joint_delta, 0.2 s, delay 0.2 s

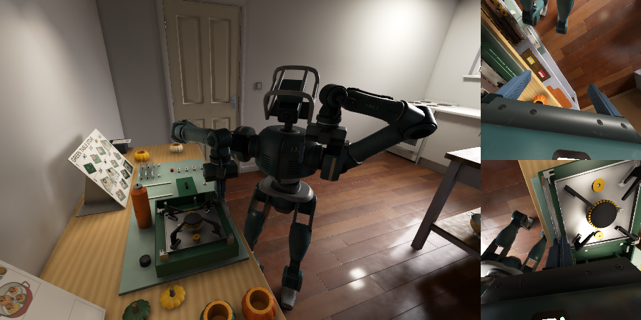R joints 113 35 -90 99 -69 99 22, 432 -127 187, 0 0 -100, 70 -71 0, 2. L joints 155 41 -110 106 142 -102 62, 309 171 327, 0 0 -100, 0 100 0, 110. Torso joints 312. Base. Camera 991 194 618, -83 -37 -42, -42 91 2

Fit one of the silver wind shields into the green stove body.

R457489482513459454510498
